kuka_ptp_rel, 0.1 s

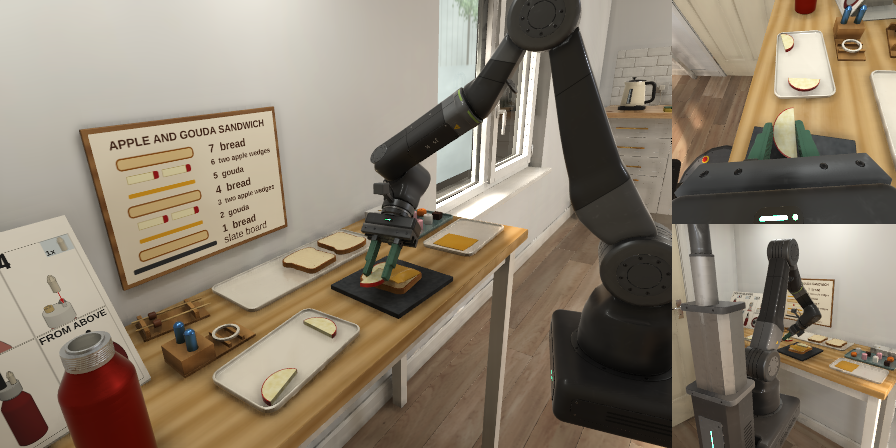R joints 5 31 92 52 65 66, 503 82 924, 10 71 -69, 99 -14 0, 31. Torso joints 390. Base. Camera 247 775 1294, 42 -85 -34, -91 -42 -7

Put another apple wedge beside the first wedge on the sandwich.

PTP_REL {A1 2.83, A2 -0.02, A3 0.35, A4 -0.47, A5 1.22, A6 -1.52}
GRIP(26.3)
